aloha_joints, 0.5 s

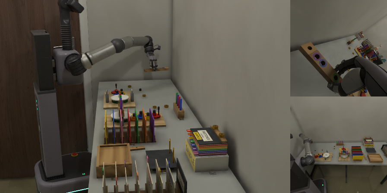R joints 113 -4 48 39 108 107 -55, 599 -80 123, 1 0 -100, -11 -99 0, 21, tips 13 20 104, 20 54 105, 5 54 105, -8 36 47. Torso joints 599. Base. Camera -315 -2178 655, 36 88 -30, 93 -38 -1
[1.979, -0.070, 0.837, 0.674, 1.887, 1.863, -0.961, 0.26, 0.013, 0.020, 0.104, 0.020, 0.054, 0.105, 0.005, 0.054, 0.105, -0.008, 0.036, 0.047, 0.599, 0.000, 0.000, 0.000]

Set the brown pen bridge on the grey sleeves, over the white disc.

[1.985, -0.067, 0.839, 0.686, 1.888, 1.862, -0.954, 0.08, 0.014, 0.035, 0.100, 0.019, 0.046, 0.103, 0.005, 0.048, 0.103, -0.008, 0.036, 0.047, 0.599, -0.086, 0.020, -0.113]
